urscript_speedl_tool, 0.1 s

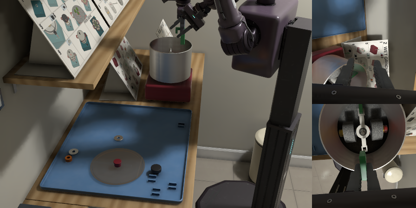R 130 657 1743, 2 100 0, 12 0 99, 9. L 91 604 1591, -72 69 8, -65 -71 26, 37. Base. Camera 1008, 0 52 85, 100 -1 0

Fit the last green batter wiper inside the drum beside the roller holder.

speedl(in_tool([-0.011, 0.003, 0.029, -0.02, -0.02, -0.01]), a=5) # right
rq_move(255) # right
speedl(in_tool([-0.004, -0.001, -0.003, 0.00, 0.00, 0.00]), a=5) # left
rq_move(170) # left
set_base([0.000, 0.000, 0.00])
